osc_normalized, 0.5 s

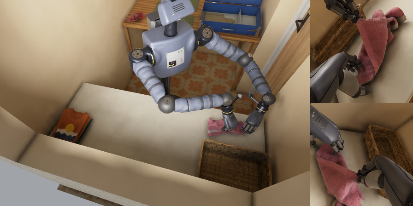R 571 108 107, -18 -1 -98, 98 11 -18, 0, tips 14 44 125, 23 55 127, 4 46 125, -13 47 122, -28 49 109. L 603 260 19, 3 -7 -100, -39 92 -7, 54, tips 15 -12 125, 21 -81 126, 4 -81 126, -13 -82 122, -28 -83 110. Base. Camera 861 -452 1110, -53 20 -82, 43 90 -6

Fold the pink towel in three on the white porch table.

[0.000, 0.000, 0.000, 0.000, 0.000, 0.000, 1.00, 0.000, 0.000, 0.000, 0.000, 0.000, 0.000, 0.000, 0.000, 0.000, 0.000, 0.000, 0.000, 0.000, 0.000, 0.000, -0.002, 0.000, -0.034, 0.000, 0.000, 0.000, -0.10, 0.000, -0.015, -0.001, 0.000, 0.000, 0.000, 0.000, 0.000, 0.000, 0.000, 0.020, 0.000, 0.000, 0.014, 0.000, 0.000, 0.000, 0.000]
